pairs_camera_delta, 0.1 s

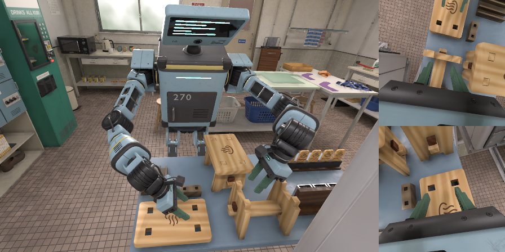R -16 286 648, 59 66 46, 9 52 -85, 62. L 219 191 615, -40 80 44, -10 -51 85, 44. Base. Camera 676, 4 -86 -51

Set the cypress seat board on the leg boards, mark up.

R: position x=-34 y=+4 z=-3 rotation rx=+0.0 ry=-0.3 rz=+0.4 grip=+2 | L: position x=-52 y=+17 z=+3 rotation rx=+0.1 ry=-0.7 rz=+1.2 | base forward=+0 left=+0 turn_left=+0.0
